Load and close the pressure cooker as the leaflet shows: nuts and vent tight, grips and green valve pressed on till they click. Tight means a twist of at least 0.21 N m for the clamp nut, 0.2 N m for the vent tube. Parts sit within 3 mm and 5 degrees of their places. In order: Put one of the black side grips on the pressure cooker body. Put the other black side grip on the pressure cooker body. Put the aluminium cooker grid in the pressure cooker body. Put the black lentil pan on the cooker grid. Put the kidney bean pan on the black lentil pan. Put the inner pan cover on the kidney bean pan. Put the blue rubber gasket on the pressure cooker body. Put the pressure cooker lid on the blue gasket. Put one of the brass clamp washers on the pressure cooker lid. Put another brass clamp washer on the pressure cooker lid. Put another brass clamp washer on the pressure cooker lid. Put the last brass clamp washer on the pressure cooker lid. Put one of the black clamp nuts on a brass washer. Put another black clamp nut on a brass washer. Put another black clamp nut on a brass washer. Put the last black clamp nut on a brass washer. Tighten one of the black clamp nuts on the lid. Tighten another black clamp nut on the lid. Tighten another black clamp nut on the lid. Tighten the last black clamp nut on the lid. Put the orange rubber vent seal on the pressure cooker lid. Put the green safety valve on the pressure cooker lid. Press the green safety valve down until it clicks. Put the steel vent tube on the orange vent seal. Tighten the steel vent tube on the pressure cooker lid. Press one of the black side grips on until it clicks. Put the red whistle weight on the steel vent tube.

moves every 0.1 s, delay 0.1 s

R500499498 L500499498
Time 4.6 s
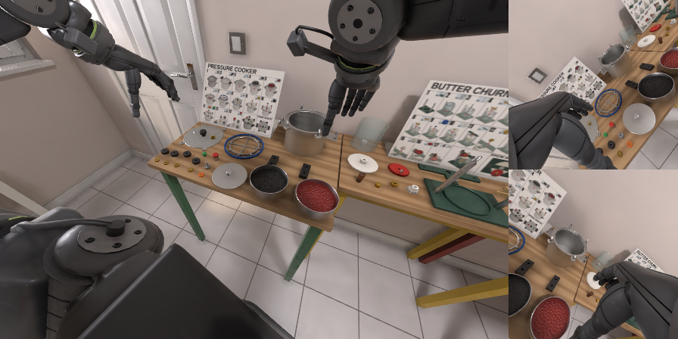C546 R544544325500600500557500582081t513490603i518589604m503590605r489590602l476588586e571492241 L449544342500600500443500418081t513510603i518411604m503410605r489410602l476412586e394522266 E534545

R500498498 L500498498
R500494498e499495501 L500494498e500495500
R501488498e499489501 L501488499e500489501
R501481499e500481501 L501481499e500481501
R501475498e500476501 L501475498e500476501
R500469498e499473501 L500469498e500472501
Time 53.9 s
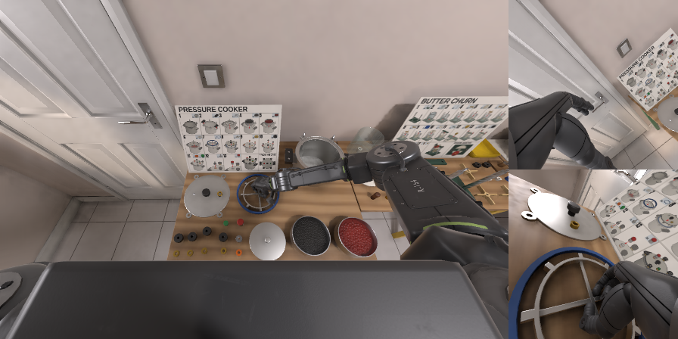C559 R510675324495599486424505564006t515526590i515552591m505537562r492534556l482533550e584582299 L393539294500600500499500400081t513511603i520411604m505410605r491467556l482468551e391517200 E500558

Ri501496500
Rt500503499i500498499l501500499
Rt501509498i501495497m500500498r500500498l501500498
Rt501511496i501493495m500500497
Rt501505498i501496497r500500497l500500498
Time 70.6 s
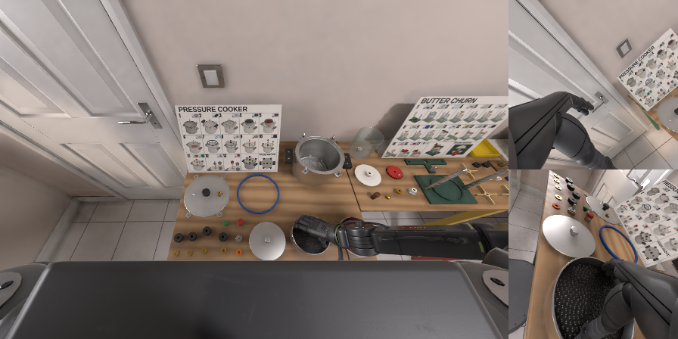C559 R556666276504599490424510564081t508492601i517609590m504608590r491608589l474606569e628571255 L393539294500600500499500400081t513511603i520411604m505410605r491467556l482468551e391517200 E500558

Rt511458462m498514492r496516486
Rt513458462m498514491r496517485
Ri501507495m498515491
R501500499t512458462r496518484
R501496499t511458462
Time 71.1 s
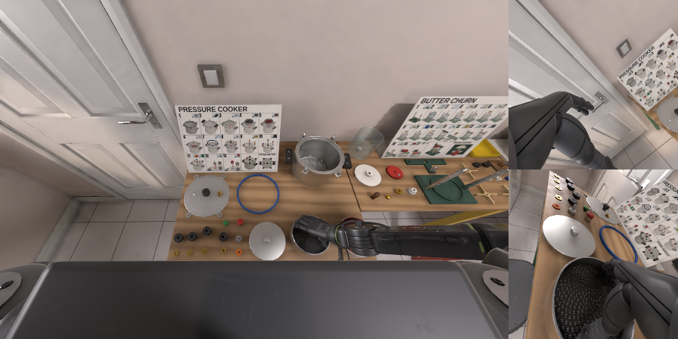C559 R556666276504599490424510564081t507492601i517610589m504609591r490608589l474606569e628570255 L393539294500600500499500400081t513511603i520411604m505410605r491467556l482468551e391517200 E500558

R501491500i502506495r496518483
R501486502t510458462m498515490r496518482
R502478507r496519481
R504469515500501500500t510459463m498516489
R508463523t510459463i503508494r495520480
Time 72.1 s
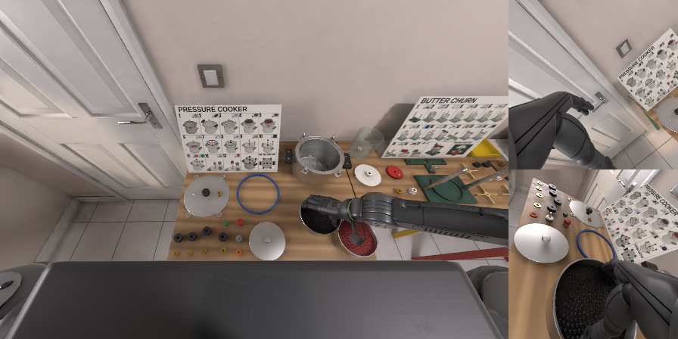C559 R562646290505599489425511565081t503492601i516609590m503610592r490609589l474606569e631559250 L393539294500600500499500400081t513511603i520411604m505410605r491467556l482468551e391517200 E500558

R510456537
R509456537t511458464i505508494
R509458539501501501500t512458464r495521477
R510462543i505508494m498516487r495521476
R509468547502501500500i506508494
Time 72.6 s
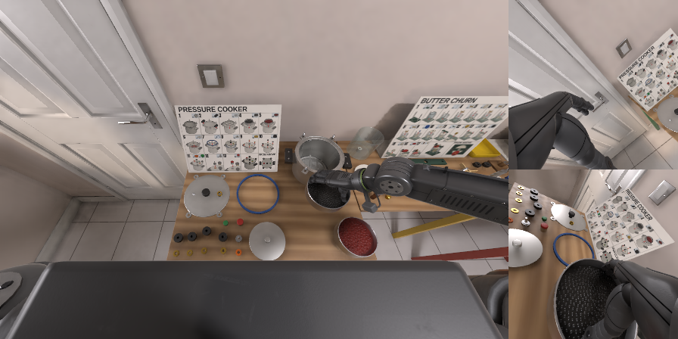C559 R566629306505599490425510566081t502493601i516610590m503611592r490610589l474606569e632554248 L393539294500600500499500400081t513511603i520411604m505410605r491467556l482468550e391517200 E500558

R509474550502501500500
R507481553502501500500m498515487
R507488555502501500500t511457463r495520476
R506494556502501500500t511457463i507508493
R506500556502501500500m498514487
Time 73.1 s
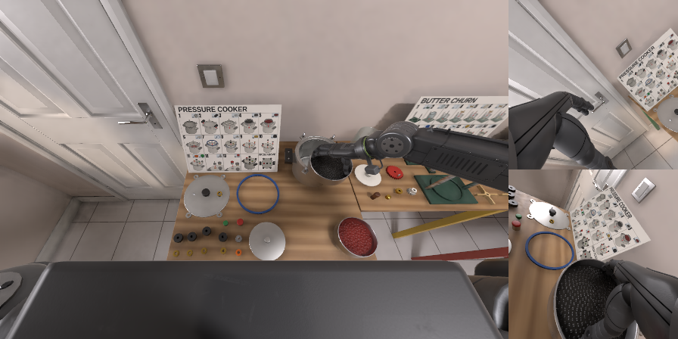C559 R570621326504600491426509566081t502493601i516610590m503611591r490610588l474606569e629552258 L393539294500600500499500400081t513511603i520411604m505410605r491467556l482468550e391517200 E500558

R506507553i507507493
R506513548502501500500t511457463m498514488
R505518539i507507494r494521476
R504520528t511457463
R503518516i507507495m498514489
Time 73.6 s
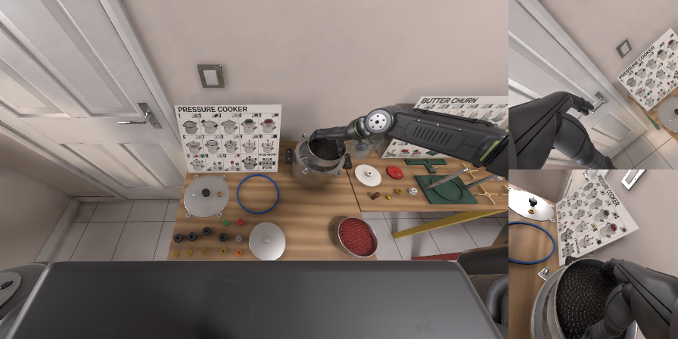C559 R572626346504600492426508567081t502494601i517611589m504611590r490611588l474606569e622554273 L393539294500600500499500400081t513511603i520411604m505410605r491467556l482468550e391517200 E500558

R502511507t511457463i508507495
Rm498514490
Rt511457463r493520477
Ri508506494
Rt511457463
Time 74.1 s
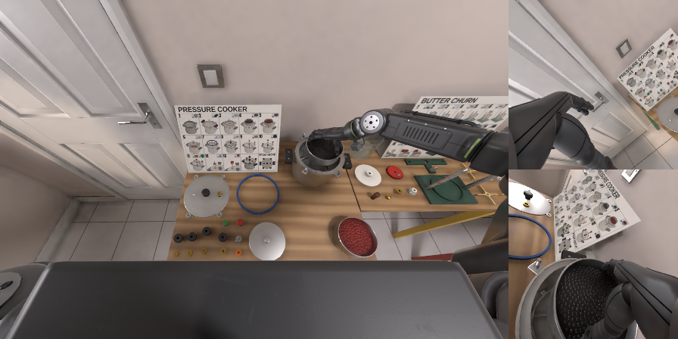C559 R573630349504600493427508567081t502494601i517610590m504611590r490611588l474606569e620556277 L393539294500600500499500400081t513511603i520411604m505410605r491467556l482468550e391517200 E500558

R499500499m497513491
R499508498500500501500t511457463
R499519498499499502500i508506495
R499534498499499503500t511457463r492520477
R500545499
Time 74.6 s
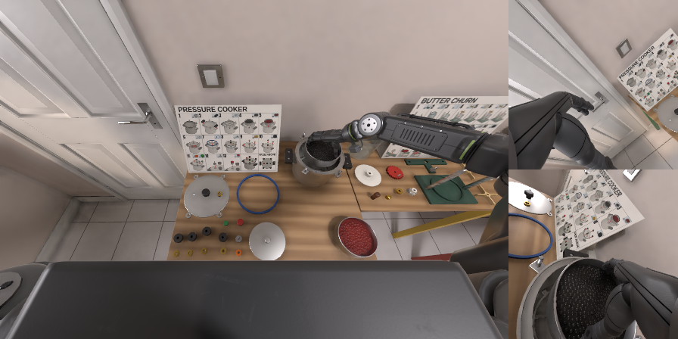C559 R572634349503600492426507567081t502493601i518610589m504611590r490611588l474606569e619558277 L393539294500600500499500400081t513511603i520411604m505410605r491467556l482468551e391517200 E500558

R500553499500500501500t511457463m496513491
R500555499
R500549498t511457463m496513492
R500539498i508506496r492520478
R501524498t511457463m496512492
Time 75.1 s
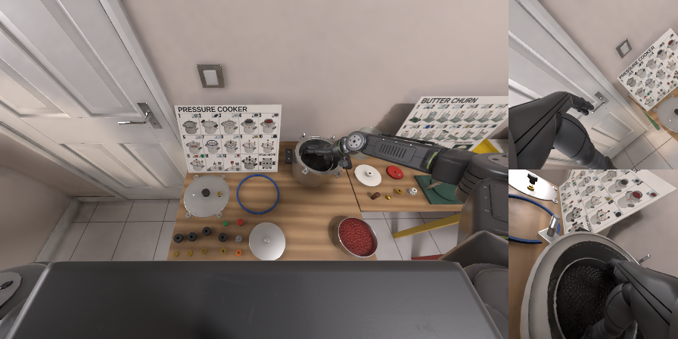C559 R572654349501600491426507567081t502493601i518610589m503612591r490611588l474606569e614569281 L393539294500600500499500400081t513511603i520411604m505410605r491467556l482468551e391517200 E500558

hold
Rt511457463
Ri507507494r493520477
Rt511457463m498511491
Rt511457463
R500500500t511457463i506508493m499511491r494520476e498498503
R500505499
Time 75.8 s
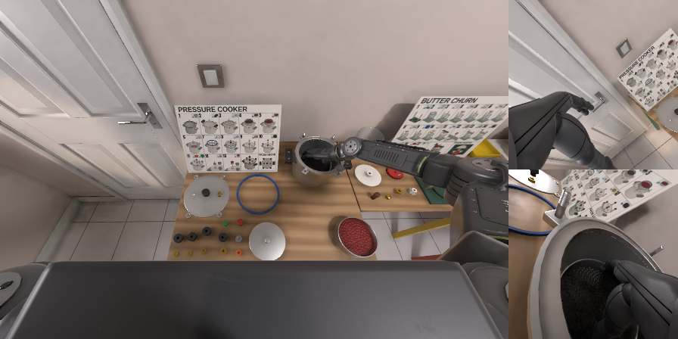C559 R572659349502600491426507567081t502493601i519609591m502611591r489610588l474606569e613573281 L393539294500600500499500400081t513511603i520411604m505410605r491467556l482468550e391517200 E500558

R500509499t512457463i505508492r494521476
R500510498i505509492
R500507499m500511491
Rt512458463r495521476
Ri504509492r495521475
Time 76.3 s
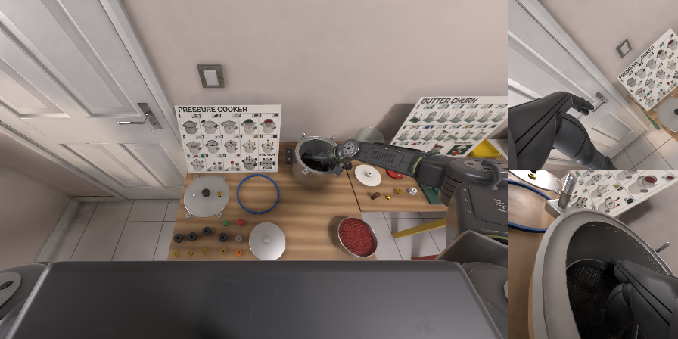C559 R572662349501600492426507567081t502493601i519609590m502611591r489610588l474606569e611574282 L393539294500600500499500400081t513511603i520411604m505410605r491467556l482468551e391517200 E500558

Rt512458463
Ri503510492m501512492
hold
Rt511466480i501503499m501504499r498511491l501498503
R501499502501498501500t510479491i499501500m501500500r500502500
R502499504502495502500t509492498i499496503m501497502r500497503l501496505
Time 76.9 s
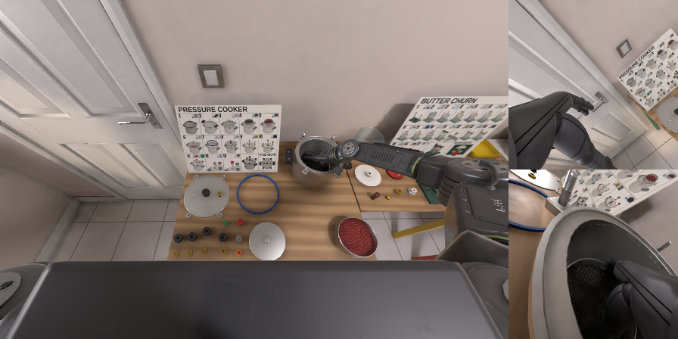C559 R572663349501600491426507567081t503492601i519609591m502610591r489609589l474605570e611575282 L393539294500600500499500400081t513511603i520411604m505410605r491467556l482468551e391517200 E500558

R502499506503493503500t506510502i498489505m501494502r500497503
R502499507503493503500t506529504i499482508m500491504r500498502l501497503
R500499507504495504500t504530504i499483507m500491504r500498502l501498502
R499499505504497504500t502519501m500493503r500498502l501498502
R498500503504499504500t501518499i500490503m500494503r499498502l501497503
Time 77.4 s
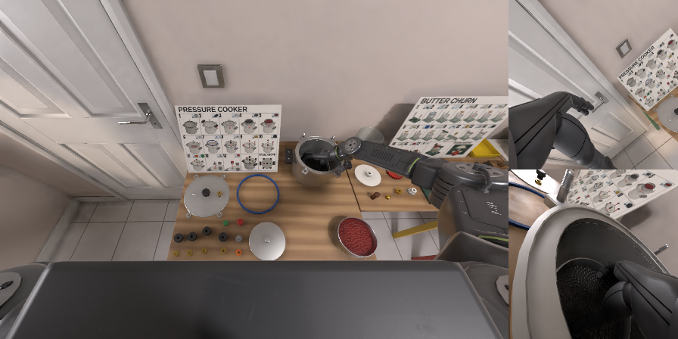C559 R573662352498600495421502561074t513509606i517591599m503600596r490603594l476600576e610578283 L393539294500600500499500400081t513511603i520411604m505410605r491467556l482468550e391517200 E500558

R498500502503500504500t500516498i500491503m500494503r499497502l500496504
R498499501502500503500t500517497i500487504m500488506r499496503l500495504
R499498500t500510498i500490504m500489506r500492505l500492506
R500495500t499497502i500494504m500492505
R501493499t499463501i500508501m500500502r500490503l500495504
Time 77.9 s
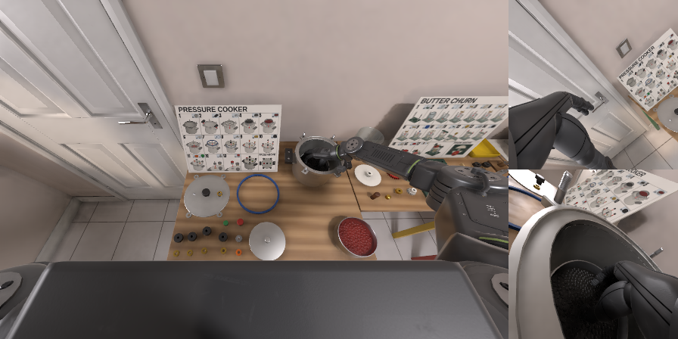C559 R572662353494600498420496560038t514530604i517575605m503586603r490596599l476593582e610580281 L393539294500600500499500400081t513511603i520411604m505410605r491467556l482468550e391517200 E500558

Rt499458498i501517497m500507500r500498501l500499501
R500496498
hold
hold
hold
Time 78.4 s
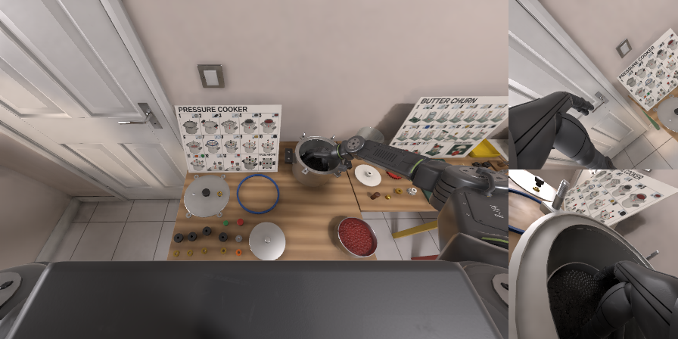C559 R572660353494600498420496560081t512489603i518590604m503591604r490591602l476589585e611579281 L393539294500600500499500400081t513511603i520411604m505410605r491467556l482468551e391517200 E500558

hold
hold
R500497499t500502501r500498500l500499501
R500494499t500509502i500496501m500498500
R501485499t500502501i500498501m500498501
R501473499t500507502i500497501
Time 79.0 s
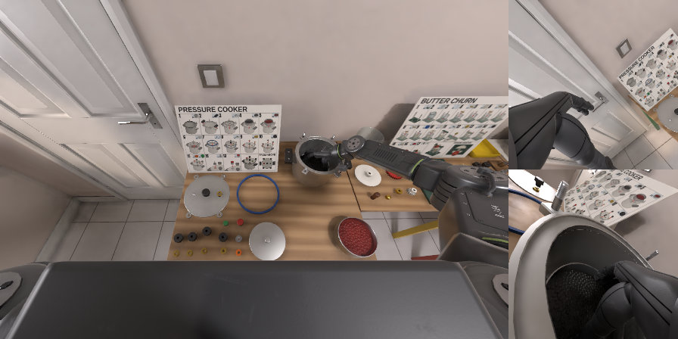C559 R572660353494600498420496560081t512490603i518590604m503591604r490590602l476588586e611578281 L393539294500600500499500400081t513511603i520411604m505410605r491467556l482468551e391517200 E500558

R501457499t500497499i499500500
R500444498t500497499i500501500m500501500r500501500l500501500
R501442497t500492497i500505498m500504498r500504499l500503498e517467493
R501446495l500503498
R504455487l500502498
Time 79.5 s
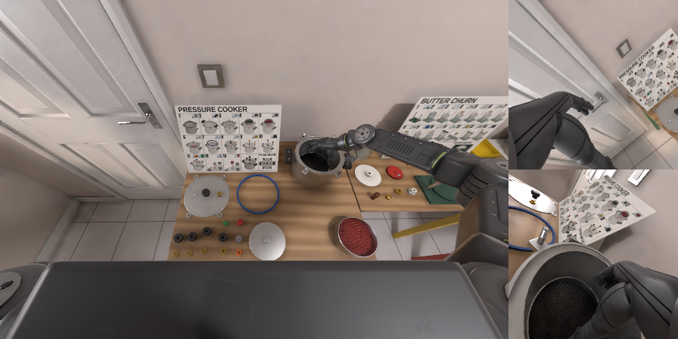C559 R572644353494600499420496560081t513489603i518590604m503590605r490591602l476588586e616569278 L393539294500600500499500400081t513511603i520411604m505410605r491467556l482468550e391517200 E500558

R507462478l500502498
R513470464499502500500
R517476452499503500500l500502499
R520485441499505500500
R521493433499505500500
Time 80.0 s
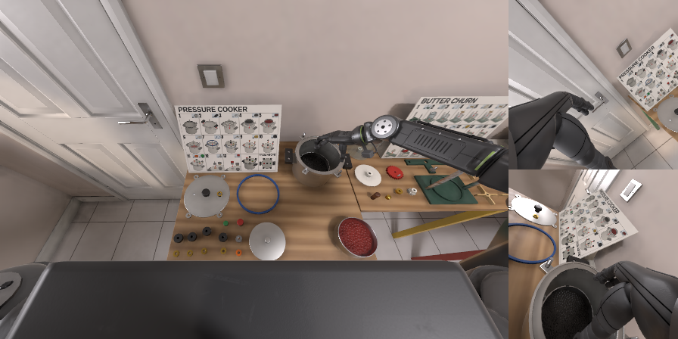C559 R575629344494600499421496561081t513486602i518589604m503593603r490593601l477589585e625560268 L393539294500600500499500400081t513511603i520411604m505410605r491467556l482468551e391517200 E500558

R521503429499506500500l499502498
R521510428498506500500
R521516428498507500500l500501499
R521520429498507499500
R522524431498507499500
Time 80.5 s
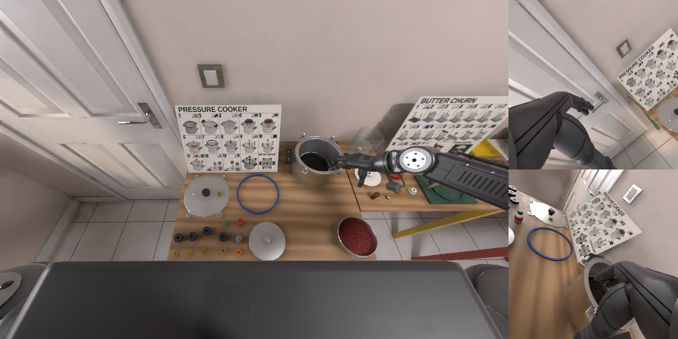C559 R583629317495600498427497568081t513486602i518589604m503593603r490593601l477589585e632554243 L393539294500600500499500400081t513511603i520411604m505410605r491467556l482468551e391517200 E500558

R522527432498507499500l499502499e500485452
R522531434498507500500e498488457
R520535437499506500500
R518539443499505500500l500502499
R516542452499504499500
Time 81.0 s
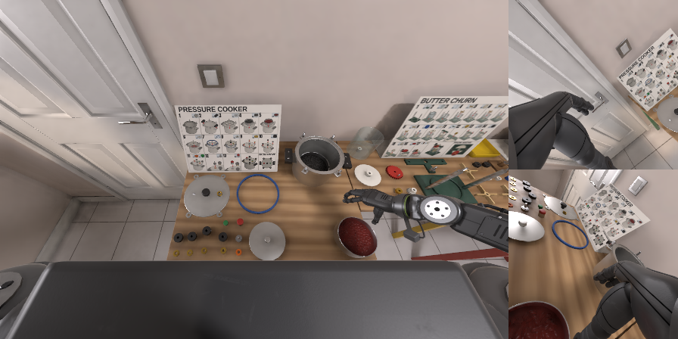C559 R592640291495600497433499575081t513486602i518589604m503593603r490593601l476590584e632549224 L393539294500600500499500400081t513511603i520411604m505410605r491467556l482468550e391517201 E500558

R513540465l500501499
R509535478
R505523489
R502512495l500501499
hold
